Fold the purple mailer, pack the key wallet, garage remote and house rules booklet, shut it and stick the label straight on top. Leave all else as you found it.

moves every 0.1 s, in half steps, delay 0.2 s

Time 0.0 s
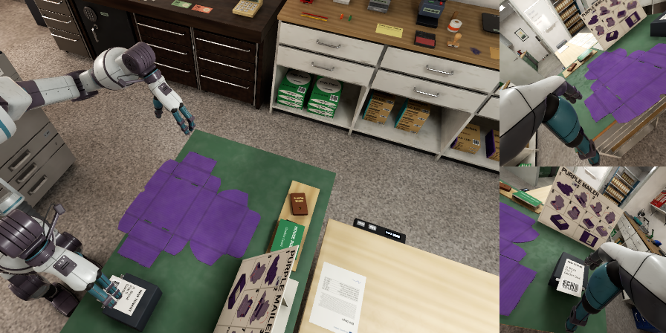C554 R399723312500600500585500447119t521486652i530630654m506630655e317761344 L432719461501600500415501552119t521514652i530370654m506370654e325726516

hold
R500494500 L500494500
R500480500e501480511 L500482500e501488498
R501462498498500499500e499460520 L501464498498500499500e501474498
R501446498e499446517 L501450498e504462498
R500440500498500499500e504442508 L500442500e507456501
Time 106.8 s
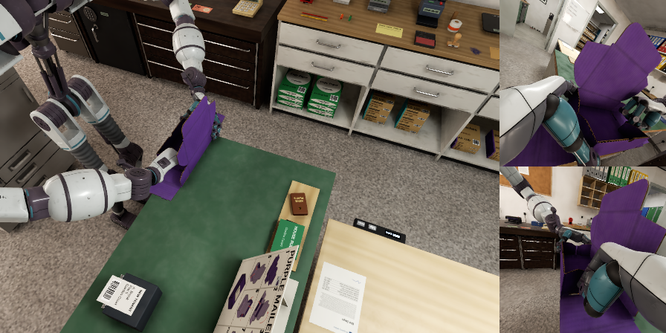C554 R427752439493585552574469560000t530554600i526560654m509554593e328666340 L450751481465545418408500539119t522517649i530361646m506362650e414682634

R487490466509528523500i500501500e472470490
R487474468508524528500i500499500e486454486
R494464476506516524500i500500501
R496482489503506515500i500500501
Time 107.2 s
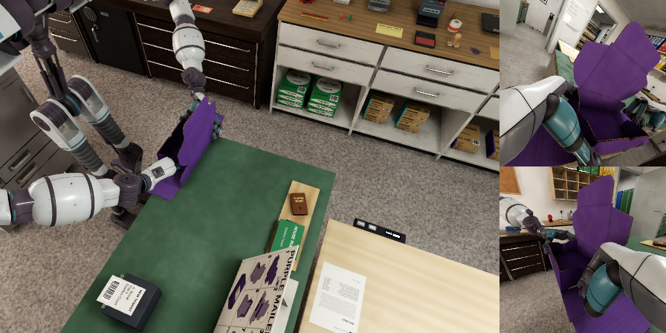C554 R424751432491580559589480541000t530554600i526560654m509554593e322661337 L450751481465545418408500539119t523517649i529361646m506362650e414682634

Lt499479504
R502500501500500500500
hold
hold
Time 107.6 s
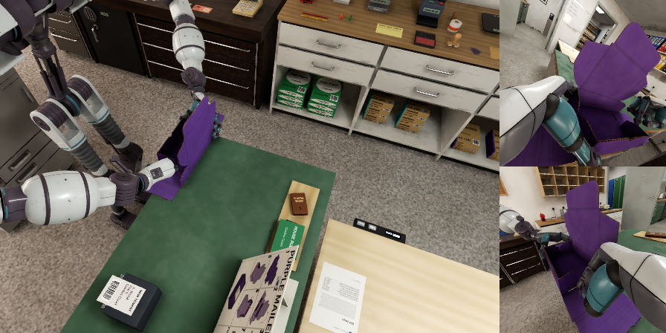C554 R423747430487578561592487536000t530554600i526559653m509554593e322655336 L450751481466545418408500539119t523517649i529361646m506362650e414681634

R505486473498490512500
R510472445495482525500
R524462429493480530500
R528466430488482532500
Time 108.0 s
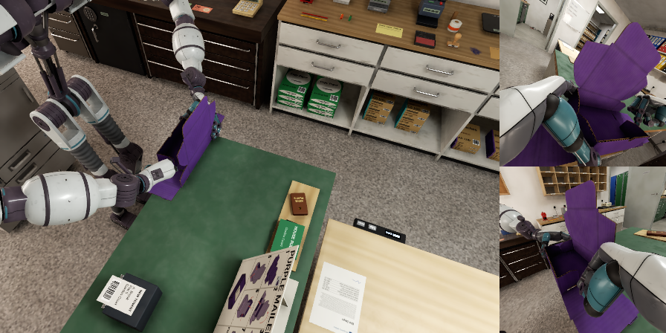C554 R423746426481577560591492540000t530555600i526560653m509554593e323654335 L450751481466545418408500539119t523517649i529361646m506362650e414681634

R539468436483484533500e577450508
R548472444478488532500e589448513
R559480458473492529500e598452520
R565492473470496527500e602458529
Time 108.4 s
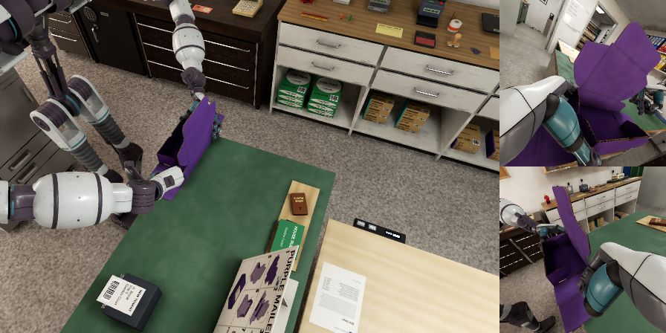C554 R428739412457576550585515550000t530555600i526560653m509554593e334645336 L450751481466545418408500539119t523517649i529361646m506362650e414681634

R570498489468500525500e610460538
R570508501469504524500e612464545
R564522517469508521500
R558528528469514518500
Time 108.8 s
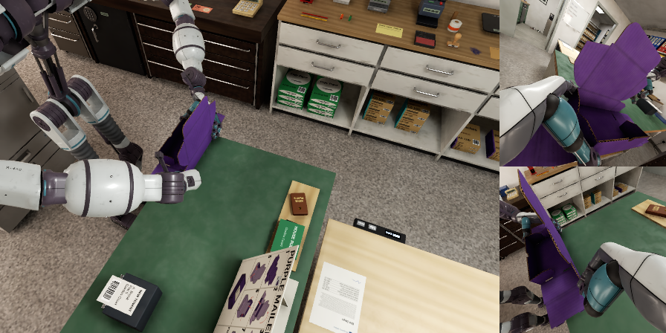C554 R441738407443574534580541545000t530555600i526560653m509554593e354636341 L450751481466545418408500539119t523517649i529361646m506362650e414681634

R541534532471520515500
R522534529477522512500
R507522519486516504500e523498517
hold
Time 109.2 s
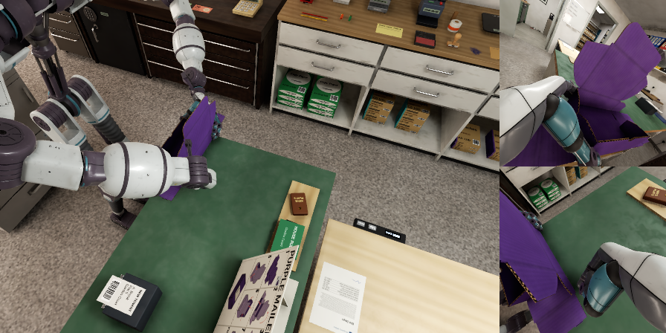C554 R451744412436572527577559526000t530555600i526560653m509554593e373632351 L450751481465545418408500539119t523517649i529361646m506362650e414681634

hold
hold
R502502501
hold
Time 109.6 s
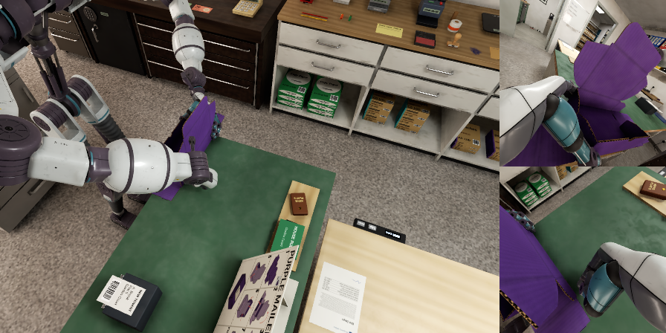C554 R451746413437572527577560520000t530555600i526560653m509554593e376631353 L450751481465545418408500539119t522517649i529361646m506362650e414682634

R502500501499500502500 L502500501
R502500501
R502500501
L502498501
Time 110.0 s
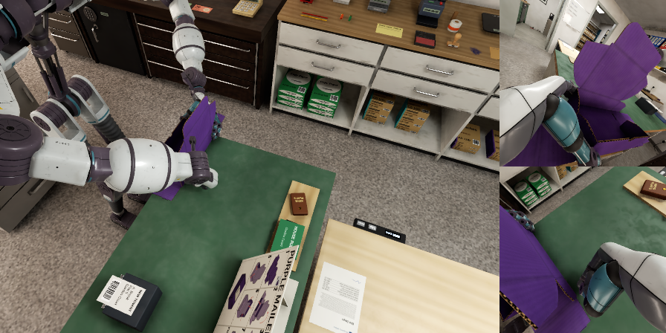C554 R451746414436572527577561519000t530555600i526560653m509554593e376631353 L450751481465545418408500539119t523517649i529361646m506362650e414682634

hold
hold
R480514504497514500500e482508487
R461528509493528502500e464512475
R447530510490536502500e451516469
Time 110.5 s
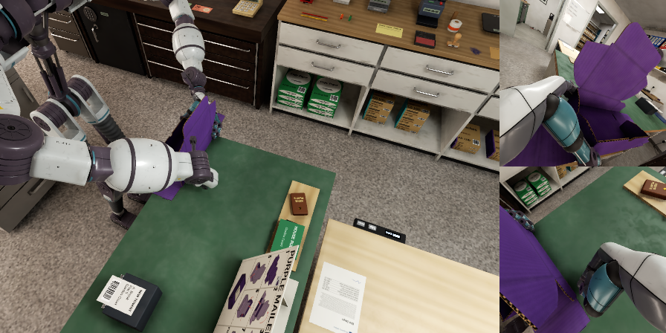C554 R451746414436572527577561519000t530555600i526560653m509554593e377631353 L450751481465545418408500539119t522517649i529361646m506362650e413682635

R449520514492538501500e449510470 Lt498479504i501509503m500509502
R456508518494538500500e454500474
R461506522496538502500i500499500e460504479
R471502522499538502500e460510479
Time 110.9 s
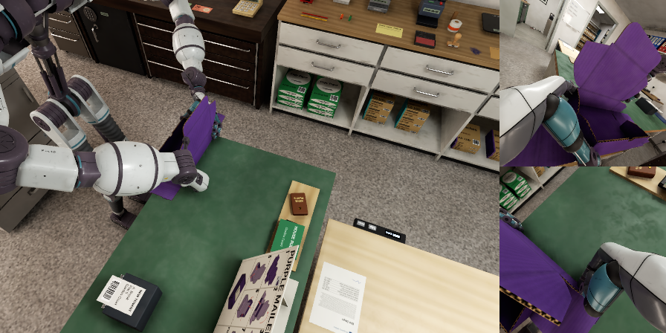C554 R443751416443574537579562498000t530555600i526560653m509554593e368634348 L450751481466545418408500539119t522517649i530361646m506362650e413682635

R476500522498538499500i500499500e465506483 Lt502479504i499508503
R479502519498538499500i500498500
R483498520498536496500i500501501
R485500521500536497500i500501500
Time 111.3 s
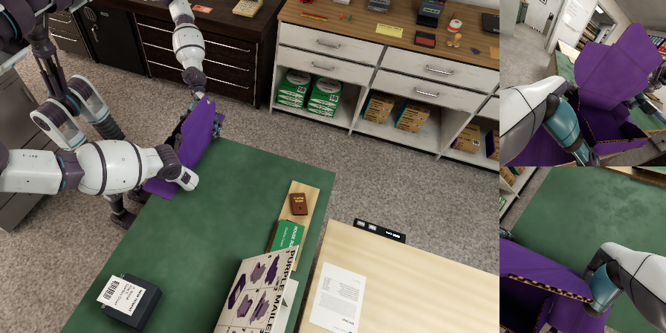C554 R437752421455574549574562475000t530555600i526560653m509554593e360635344 L450751481465545418408500539119t520516649i530361646m506361650e413682635

R488502524498538499500i500499499
R491502523497538497500e493504496 Lt503479504
R492502525498536496500i500500499e494506498
R494502526500536497500i500501500
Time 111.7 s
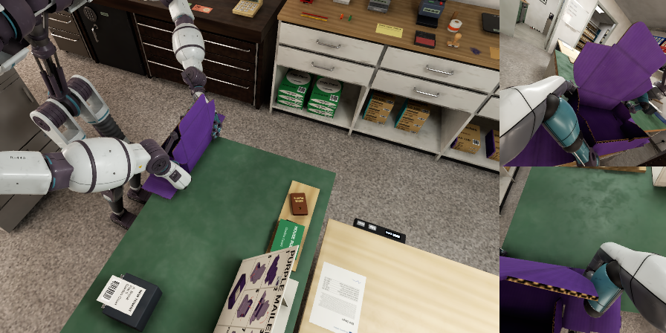C554 R434751425471575559566560456000t530554600i526560654m509554593e355635342 L450751481465545418408500539119t520516649i529361646m506361650e413682635

R496500526501538496500
R499502528501538493500i500501500
R506502534502536491500i500501500
R516504537503534490500e509538508
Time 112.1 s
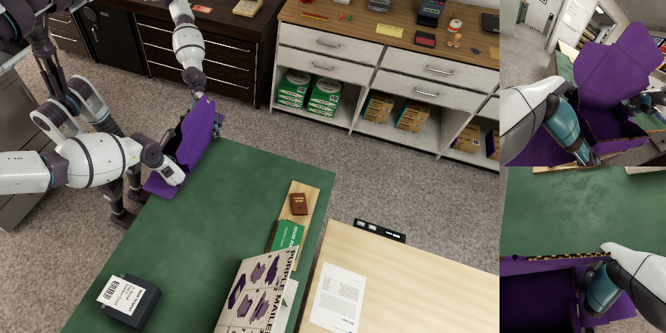C554 R434752430490576565553559439000t530554600i526560654m509554593e353638341 L450751481465545418408500539119t522516649i529361646m506362650e413682635

R523504538506532487500e512540510
R518504526505520491500
Ri499502501
hold
